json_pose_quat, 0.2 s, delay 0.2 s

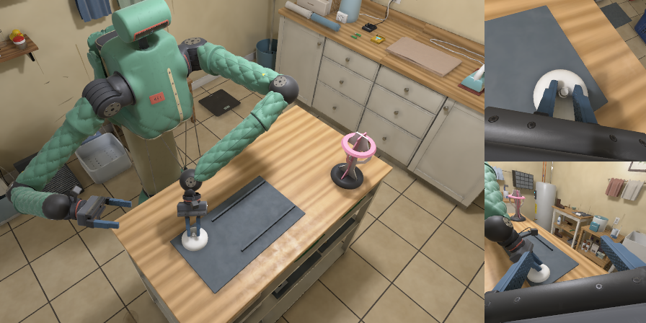R 581 -479 1169, 74 67 -9, 64 -66 40, 110. L 677 -289 936, 50 -44 -75, -66 -75 0, 26. Base. Camera 1281 -617 2124, -47 46 -75, 69 72 1
{"right": {"position": [0.581, -0.479, 1.169], "rotation": [0.106, -0.619, -0.400, -0.667], "gripper": 0.110}, "left": {"position": [0.677, -0.289, 0.936], "rotation": [0.124, 0.875, -0.329, 0.334], "gripper": 0.026}, "base": [0.000, 0.000, 0.000]}

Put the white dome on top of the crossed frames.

{"left": {"position": [0.678, -0.289, 0.938], "rotation": [0.124, 0.875, -0.329, 0.333], "gripper": 0.000}}
